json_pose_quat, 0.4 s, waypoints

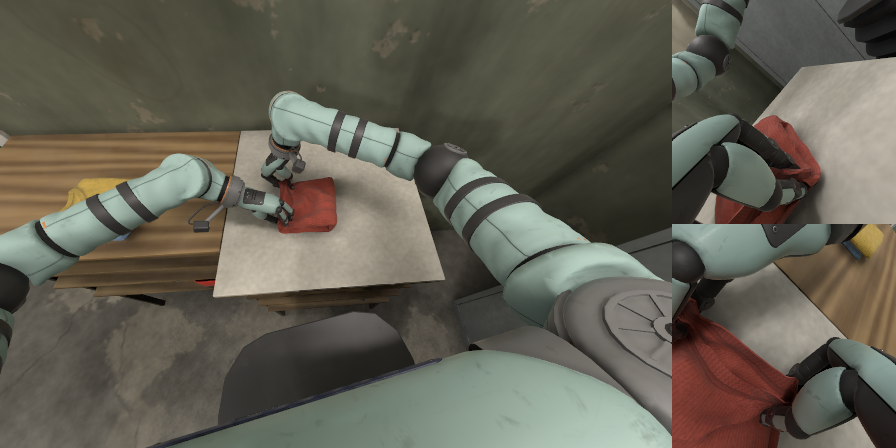R 526 3 16, -8 -30 -95, 24 92 -31, 2, tips 12 27 105, 17 42 105, 3 41 106. L 424 24 18, -8 -30 -95, 24 92 -31, 3, tips 12 -30 105, 17 -44 106, 4 -46 105. Base. Head -14 52. Camera 153 -17 486, 45 -15 -88, -24 -97 4
{"right": {"position": [0.526, 0.003, 0.016], "rotation": [0.021, -0.127, -0.980, 0.153], "gripper": 0.002, "thumb": [0.012, 0.027, 0.105], "index": [0.017, 0.042, 0.105], "middle": [0.003, 0.041, 0.106]}, "left": {"position": [0.424, 0.024, 0.018], "rotation": [0.019, -0.126, -0.980, 0.156], "gripper": 0.003, "thumb": [0.012, -0.030, 0.105], "index": [0.017, -0.044, 0.106], "middle": [0.004, -0.046, 0.105]}, "base": [0.000, 0.000, 0.000], "head": [-0.243, 0.908]}

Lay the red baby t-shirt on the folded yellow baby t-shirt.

{"right": {"position": [0.526, 0.002, 0.020], "rotation": [0.021, -0.127, -0.980, 0.152], "gripper": 0.000, "thumb": [0.015, 0.054, 0.093], "index": [0.015, 0.025, 0.097], "middle": [0.004, 0.031, 0.100]}, "left": {"position": [0.424, 0.024, 0.021], "rotation": [0.019, -0.126, -0.980, 0.152], "gripper": 0.000, "thumb": [0.016, -0.056, 0.093], "index": [0.016, -0.027, 0.097], "middle": [0.004, -0.037, 0.101]}, "head": [-0.243, 0.907]}
